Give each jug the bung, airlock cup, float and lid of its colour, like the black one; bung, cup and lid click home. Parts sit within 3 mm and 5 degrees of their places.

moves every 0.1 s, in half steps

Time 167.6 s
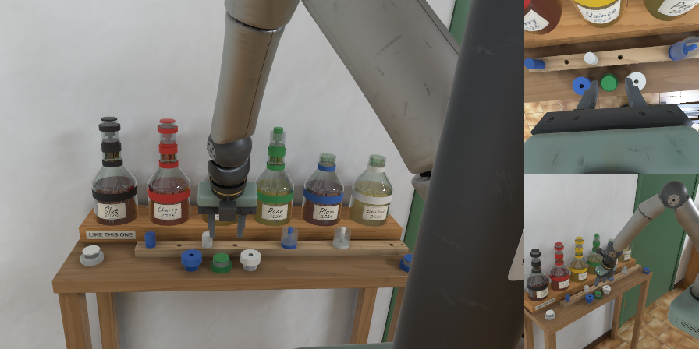C521 R486607429497594534599500510046e508476359

R485556492
R495532495
R498514499
hold
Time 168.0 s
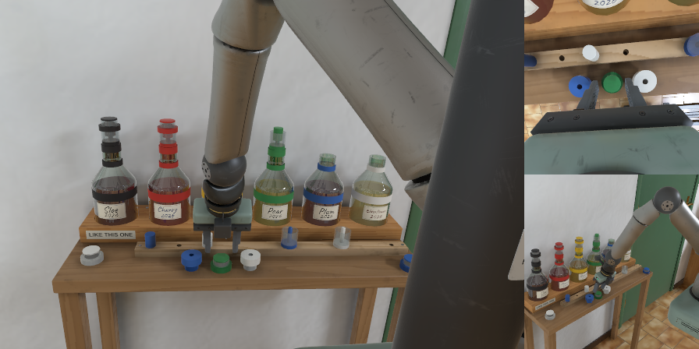C521 R484613428496594534599500510046e504482362

hold
hold
R500514500
R500528500
R500532500
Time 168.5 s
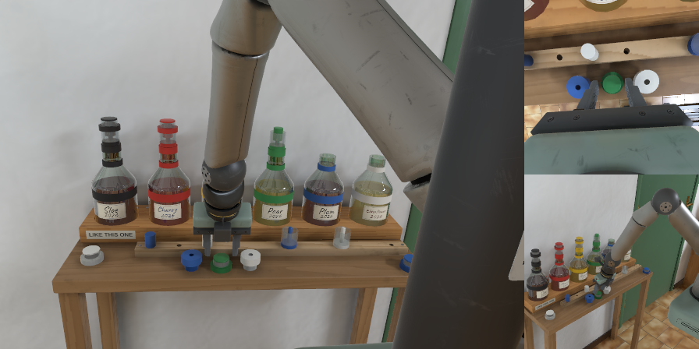C521 R484616428496594534599500511046e503484364

R502526499
R500516500
R500508500
R500502500
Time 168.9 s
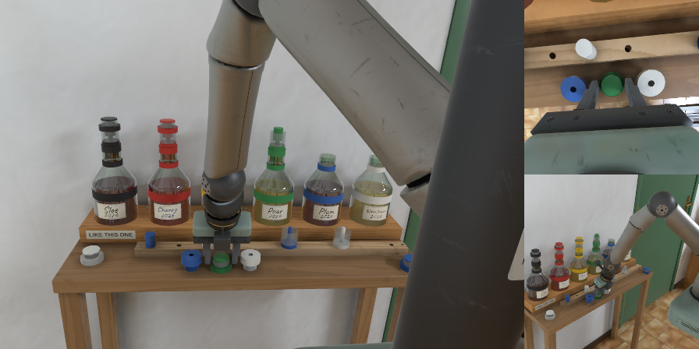C521 R484620428496594534599500510046e501486366

hold
R500500500500500500482
hold
hold
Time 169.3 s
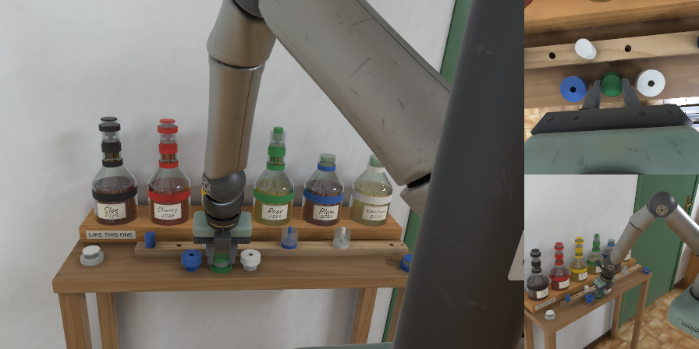C521 R484620428496594534599500510034e501486366

hold
hold
R500500500500500500493
hold
R500500500500500500504
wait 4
R500476500
R501450502
R510426506
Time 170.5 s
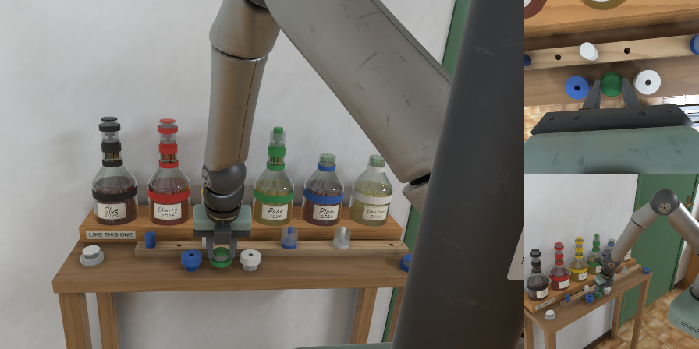C521 R484614428496594534599500511034e503483363

R519412509
R525406514
R529408521
R532410525
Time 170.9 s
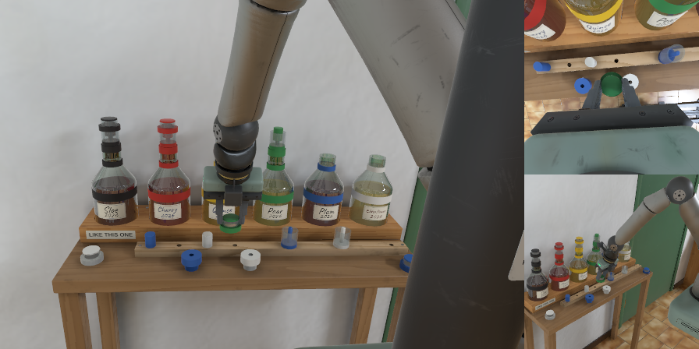C521 R489594431496594534599500511034e515471357

R535410528
R534412532
R535416536
R534418541
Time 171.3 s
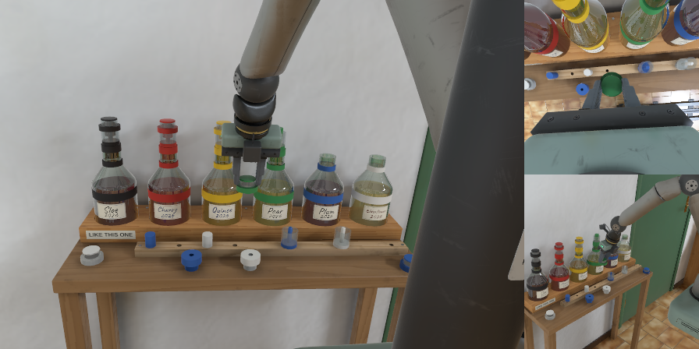C521 R497575438496594534599500511034e526463353

R535420544
R536424550
R536426557
R534432563
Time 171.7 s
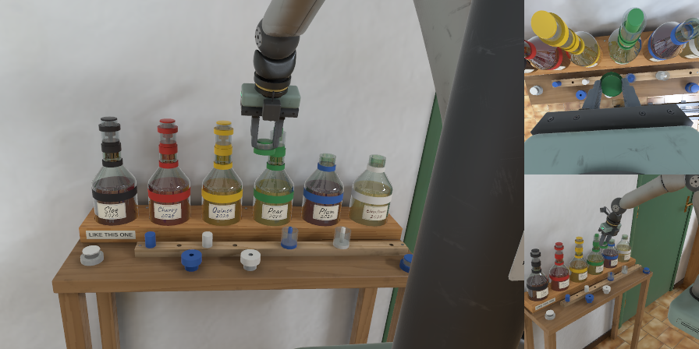C521 R505557450496594534599500510034e533461353

R533442570e502512529
R530458581e491522544
R523476585
R515496569
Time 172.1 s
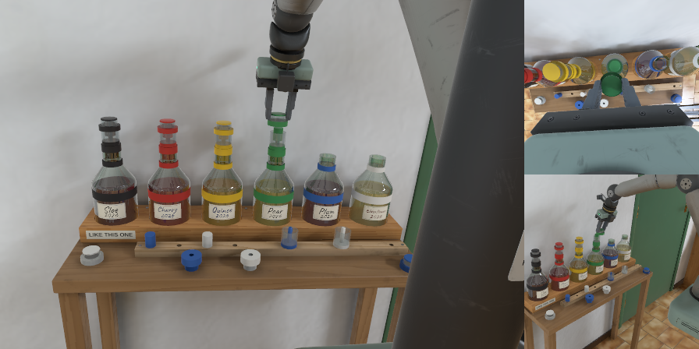C521 R512547467496594533599500510034e532466363

R506510544
R499508521
hold
hold
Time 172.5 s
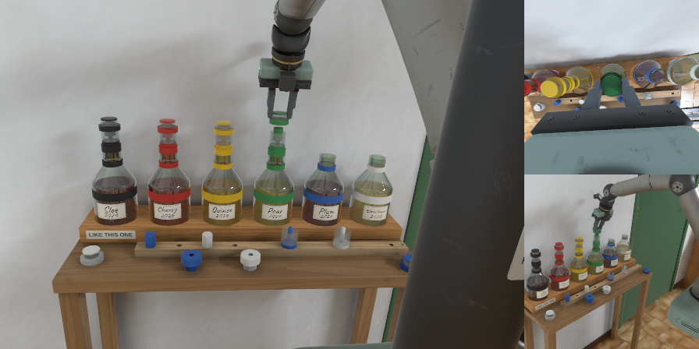C521 R512549473496594534599500510034e531469368

hold
hold
hold
R500514500
R500526500
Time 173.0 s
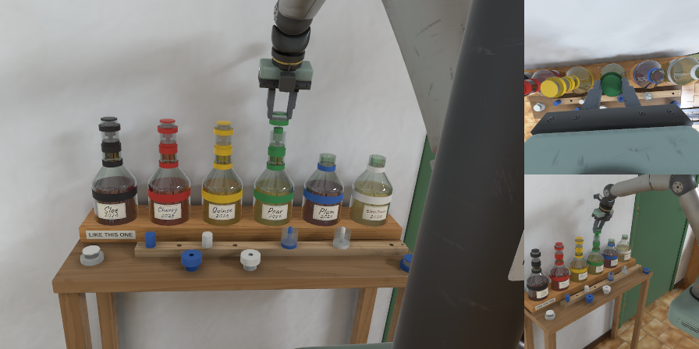C521 R512550473496594534599500510034e531469368

R500524500
R500514500
R500510500
R500510500
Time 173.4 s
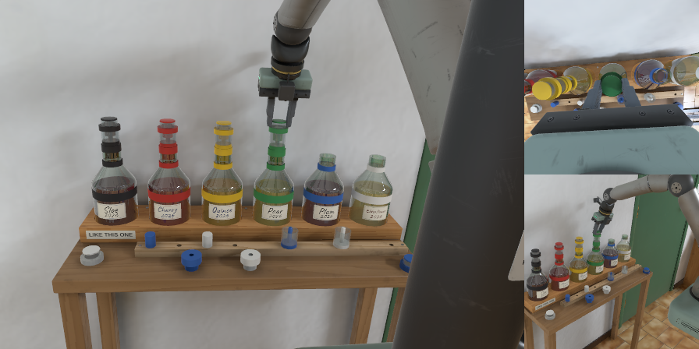C521 R512554473496594534599500510034e531470369

R500516500
R500522500
R500526500
R500534500
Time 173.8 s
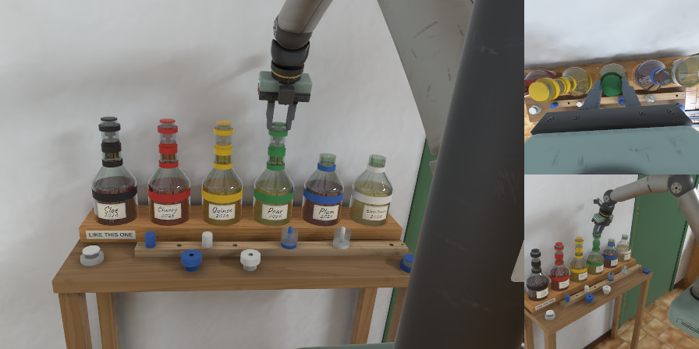C521 R512556473496594535599500510034e531470369

R500534500
R500530500
R500514500
R500500500
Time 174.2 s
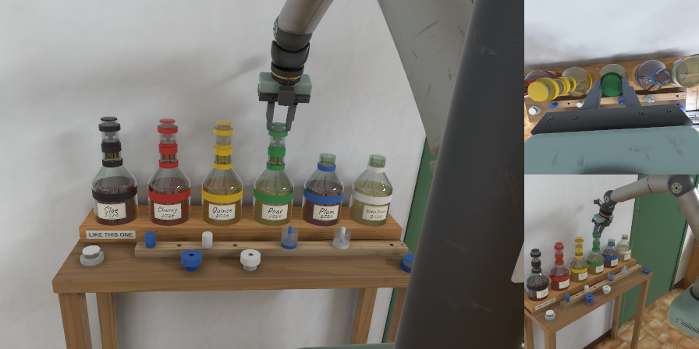C521 R512556473496594535599500510034e531470369

R500496500
hold
hold
R500500500
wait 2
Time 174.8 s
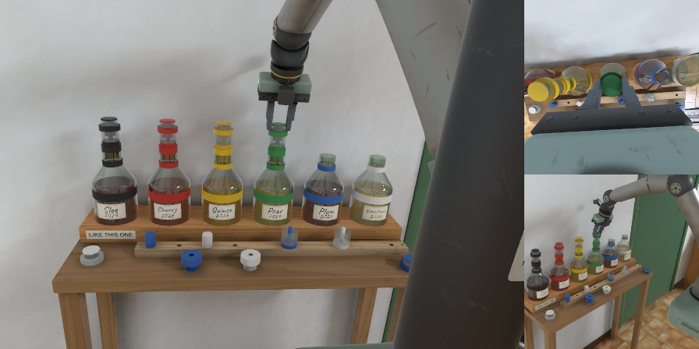C521 R512556473496594534599500510034e531470369

hold
R500500500500500500513
hold
hold
hold
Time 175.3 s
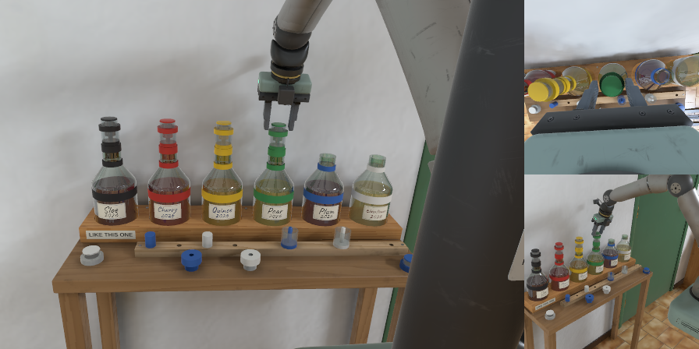C521 R512556473496594534599500510047e531470369

R500496492
R503482474
R497480451
R481502429500504500500
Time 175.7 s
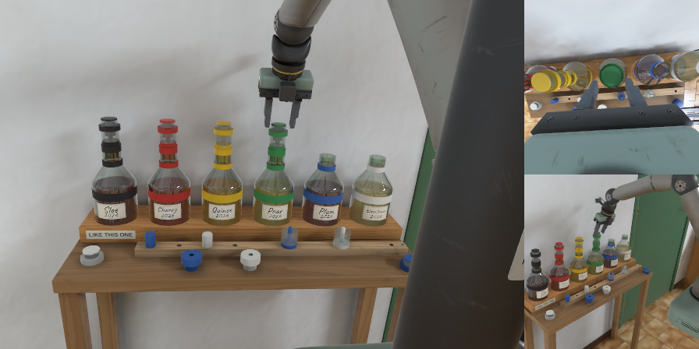C521 R512553467496594534599500510047e532467364

R461530419500508500507
R452550424499510498500
R449560433498512499500
R442566439498514501500
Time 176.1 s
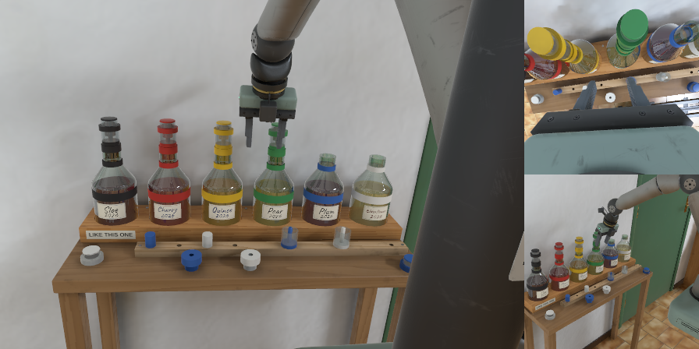C521 R502563450499594534600500503054e528464355

R441570443500516500500
R440574448500518500500
R441574452500518500500
R442576454500516500500
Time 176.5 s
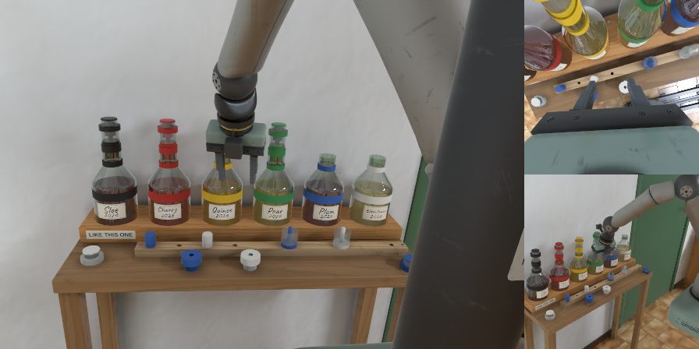C521 R489579438504594534599500490054e515469352

R441578458500516500500
R440580462500516500500
R441582466500514500500
R445584472500512500500
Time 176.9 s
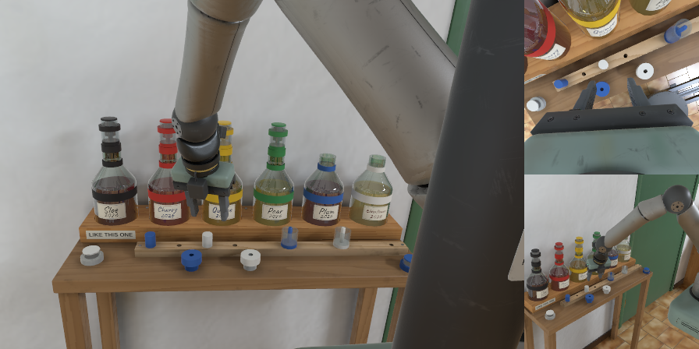C521 R476597430508594533598500478054e499480350

R455580479500510500500
R470562488501506502500
R486540494
R495516497500500500500
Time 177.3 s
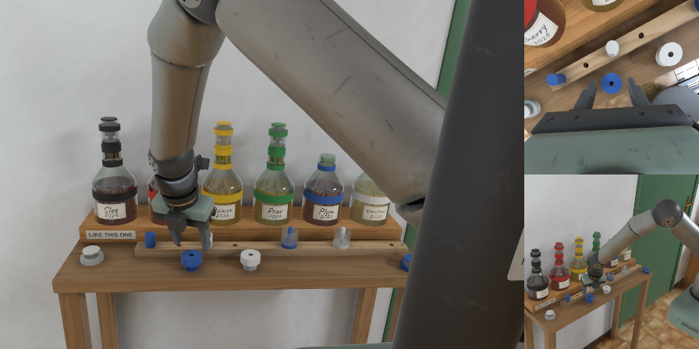C521 R469610427509594533596500473054e490489351

R498504501
hold
hold
R499514498
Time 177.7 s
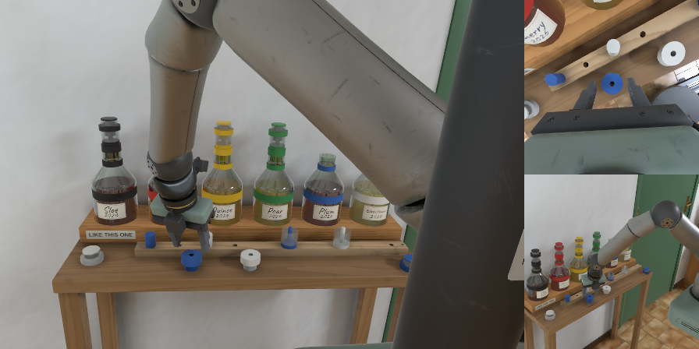C521 R469611427510594533596500473054e489490351

R502528499
R500530500
R500524500
R500516500
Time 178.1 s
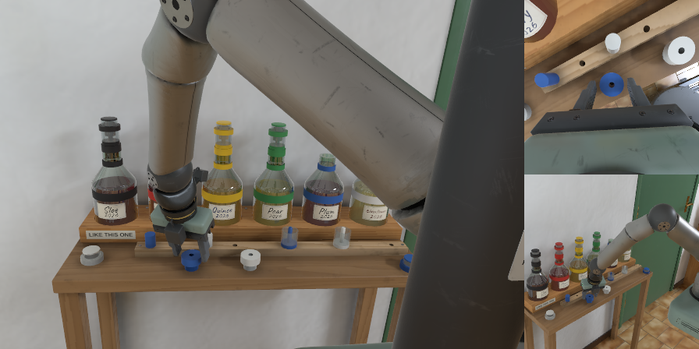C521 R469617426510594533596500473054e487494352

R501508502
hold
hold
R500500500500500500460
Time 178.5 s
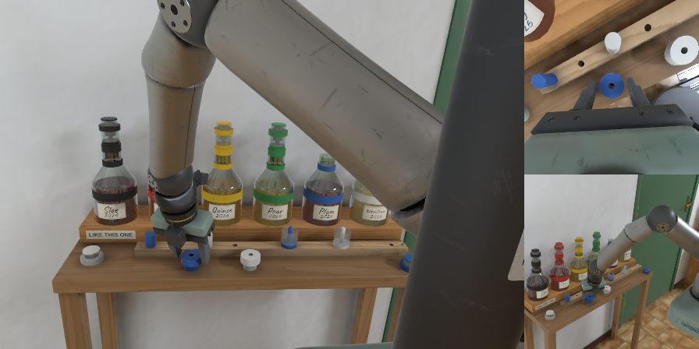C521 R469618427510594533596500473054e487494353

R500500500500500500460
R500500500500500500460
R500500500500500500490
R500500500500500500490
R500500500500500500490
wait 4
R500478500
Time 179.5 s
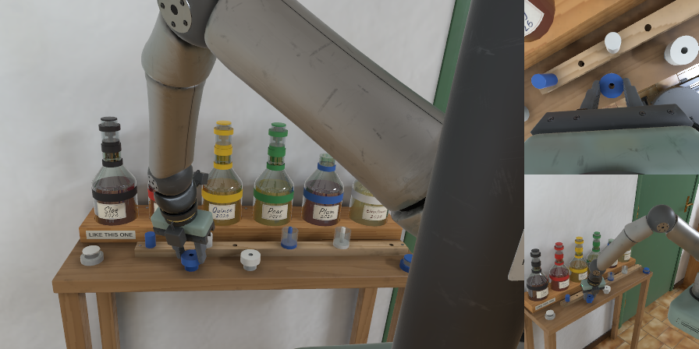C521 R469617427510594533596500473039e487494353

R504452501
R524432506500498500500
R546422517500496500500
R563422524500494500500
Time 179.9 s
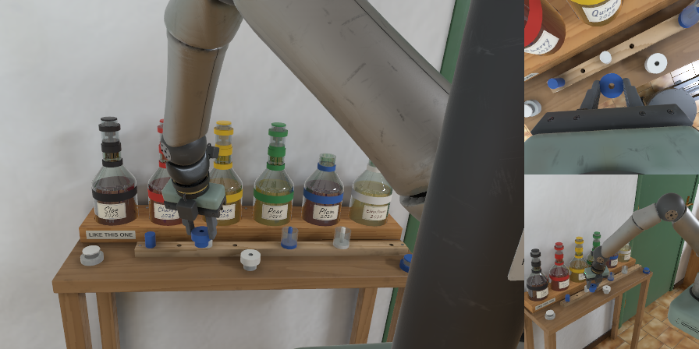C521 R476602429508594533597500475039e494484351

R570430529498492501500
R573436532498490501500
R575438533500490500500
R576442537499488498500
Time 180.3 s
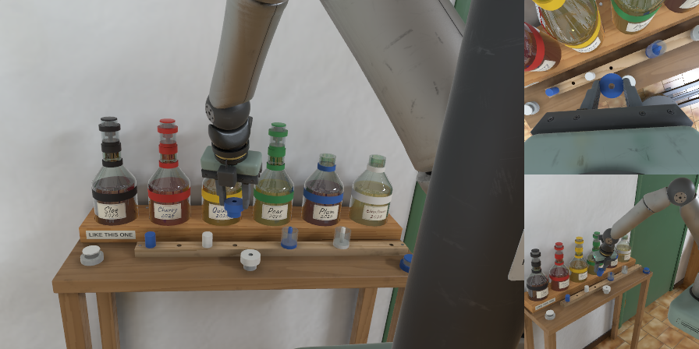C521 R492588436506594533598500483039e510472354

R577444539499488498500
R576448544500486500500
R576450544500486500500
R579452547500488500500
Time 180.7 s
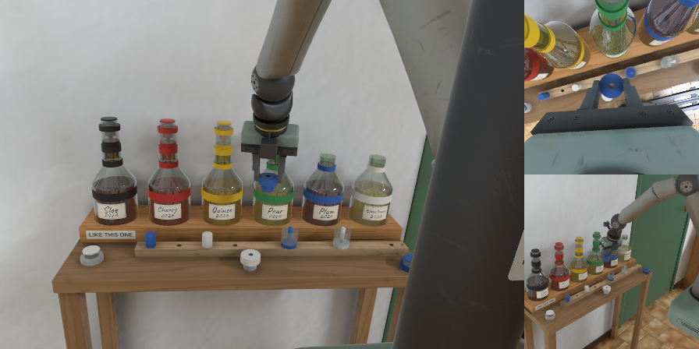C521 R509576446502594533600500493039e525466357

R578454549500488500500
R576458552500486500500
R577460554500486500500
R578464558502488499500
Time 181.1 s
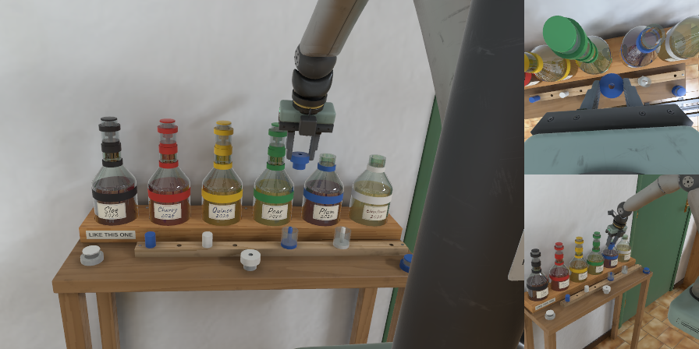C521 R527567458499594533600500503039e537464361

R577468562502490499500e533508528
R572476567500492500500e527516538
R568482568500492500500e527522545
R549494557
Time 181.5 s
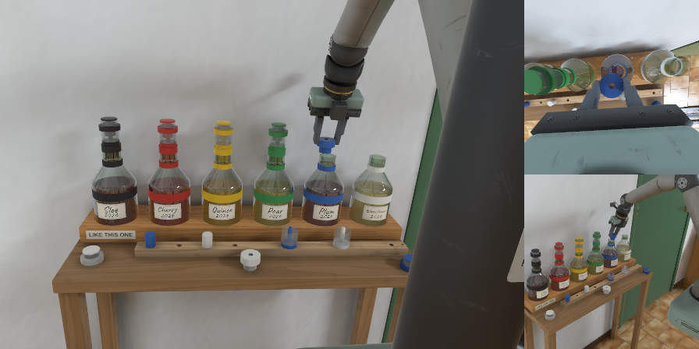C521 R542562472497594533600500510039e544467370

R523504539502498501500
R508506521
hold
hold
hold
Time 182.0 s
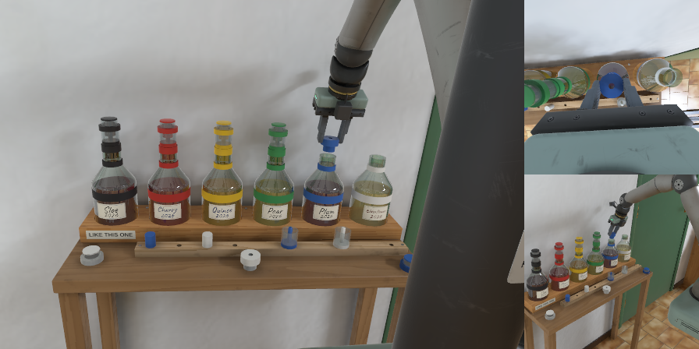C521 R544563476496594534599500510039e546469374

hold
hold
R500508500
R500518500
R500520500
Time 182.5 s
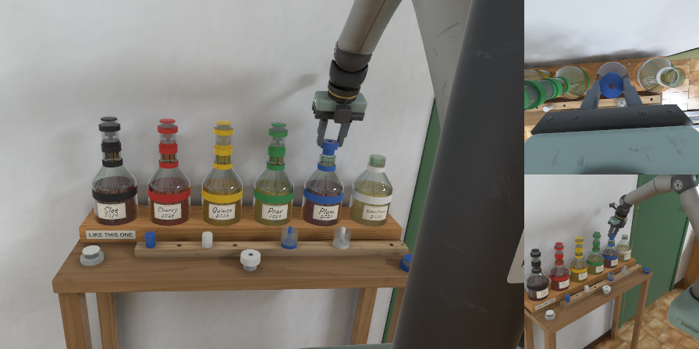C521 R544565476496594534599500510039e546470375

R500516500
R500518500
R500522500
R500526500
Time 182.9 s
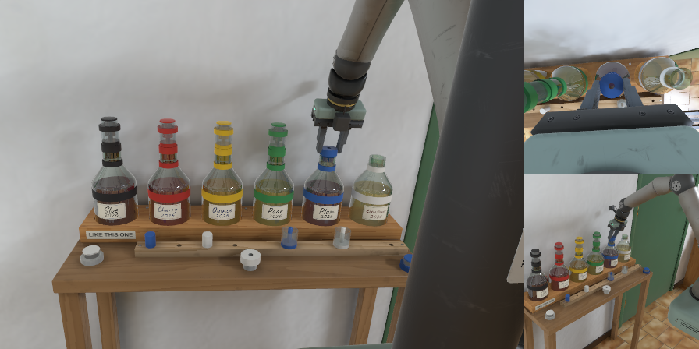C521 R544570476496594534599500510039e546471376

R500528500
R499534498
R499544498
R499544498
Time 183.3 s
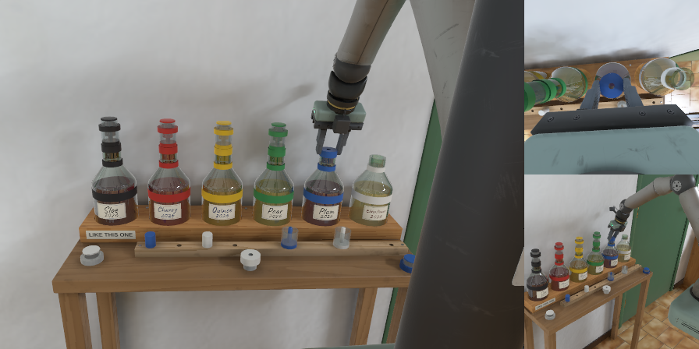C521 R544570476496593536599500510039e546471377

R500540500
R500522500
R500502500
R499498498
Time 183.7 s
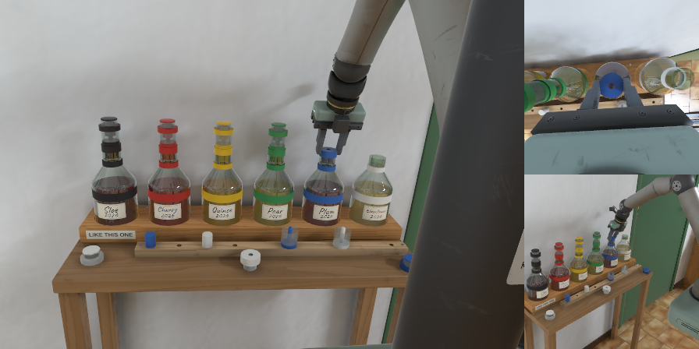C521 R544570476496593536599500510039e546471376

R500498500496500499500
hold
hold
R501498498496500499516
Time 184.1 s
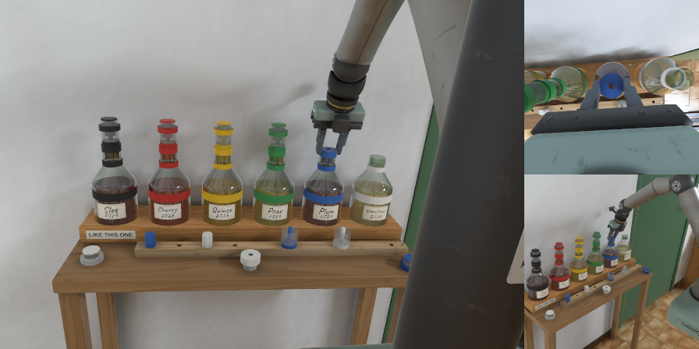C521 R544570476496594535599500510039e545471376

hold
R499498498498500501500
hold
R501498496
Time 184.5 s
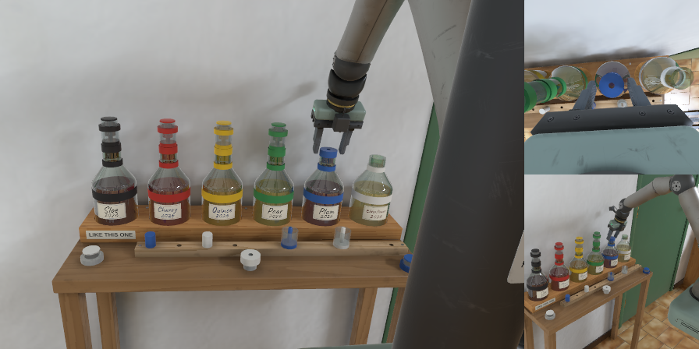C521 R544569476496594534599500510055e546471376

R503490481
R502482460
R485486438
R467504424500500500494
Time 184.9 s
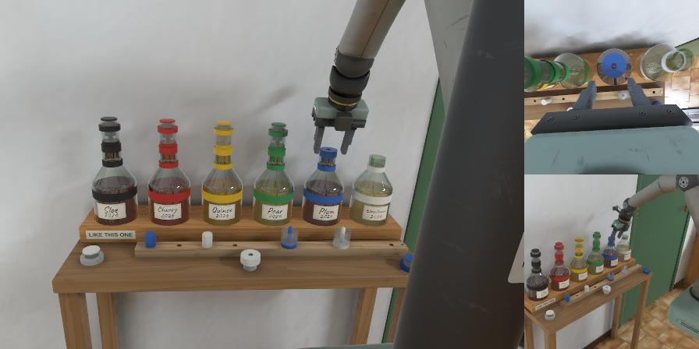C521 R542567465496594534599500510055e546466369

R455524425
R451542435
R450558447
R451568457
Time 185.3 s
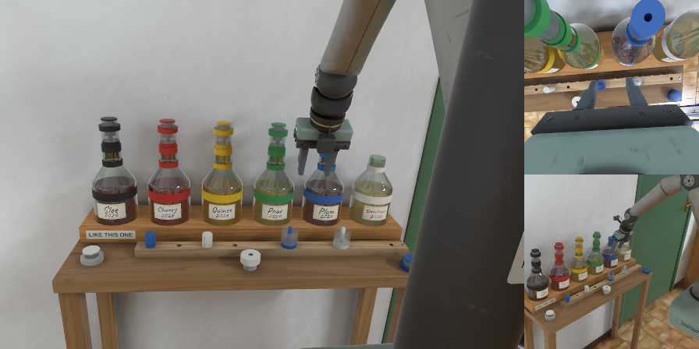C521 R531577452496594534599500510049e542463363

R456576468
R461580478
R467586484
R475586490
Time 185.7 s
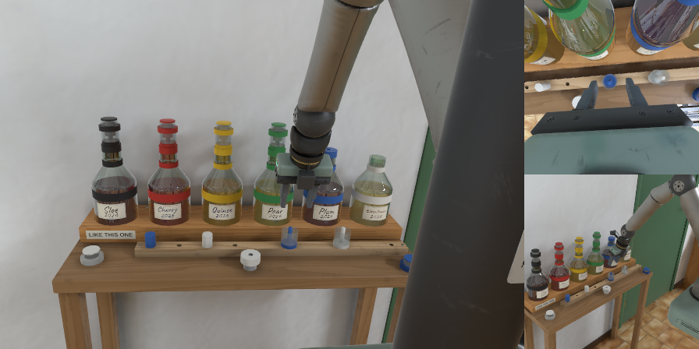C521 R523596447496594534599500510049e535469369

R486568495
R494544500
R498522501
R500506500
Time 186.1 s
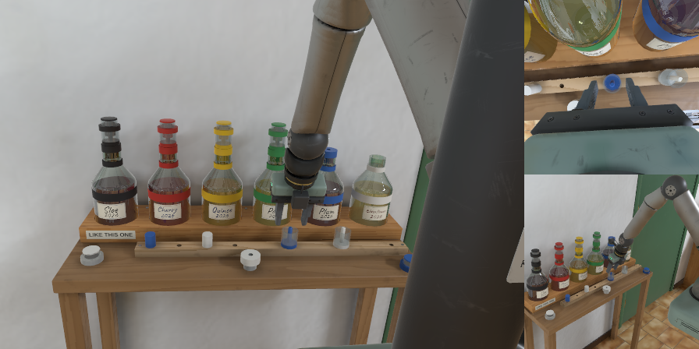C521 R522604447496594534599500510049e532475376

hold
hold
R500520500
R500538500
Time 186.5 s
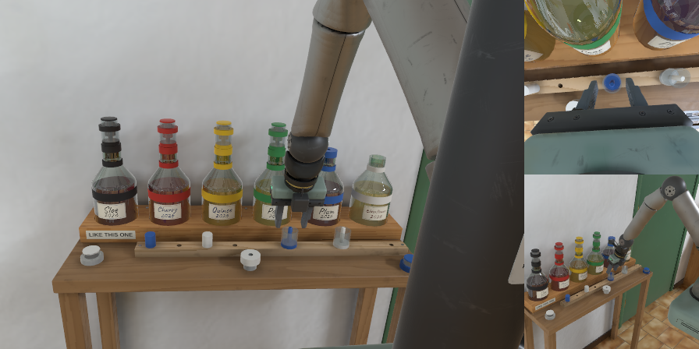C521 R522607447496594534599500510049e532475377

R501546502
R500544500
R500534500
R500524500
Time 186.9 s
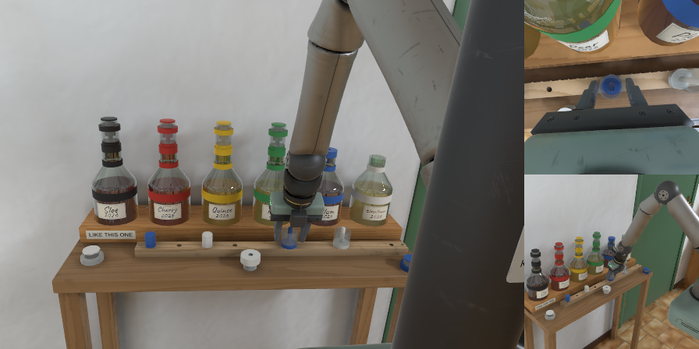C521 R522615447496594534599500510049e531481383

R499514498
R500508500
hold
hold
